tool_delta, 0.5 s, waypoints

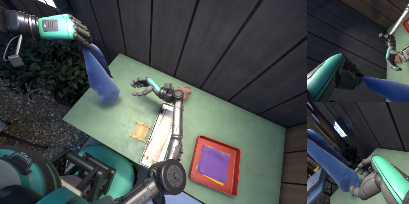R -65 601 358, -94 29 -17, -18 1 98, 41, tips 15 20 124, 21 75 125, 4 76 125, -12 76 122, -27 78 109. L -216 372 401, 39 82 41, -91 41 2, 0, tips 14 -41 124, 21 -49 125, 4 -48 126, -13 -47 122, -28 -49 109. Base. Camera 1560, 5 90 43, 100 -5 0

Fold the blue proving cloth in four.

R502505510495502502501t500499500i500500500m500499500r500500500l500500500 L503503496513515526500t504478491i499512495m501507497r500499500l500500500 B500500500
